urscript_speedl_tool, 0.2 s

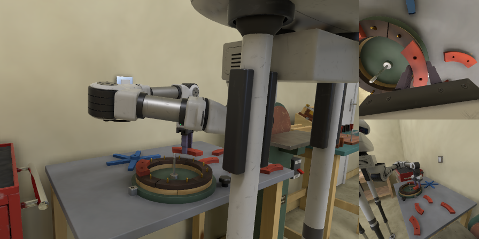R 35 255 902, 0 100 0, 40 0 92, 37. Base. Camera 351, 0 15 99, 100 -3 0

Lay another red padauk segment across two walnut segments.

speedl(in_tool([0.003, 0.005, 0.010, 0.00, 0.00, 0.00]), a=5)
rq_move(191)
set_base([0.000, 0.000, 0.00])
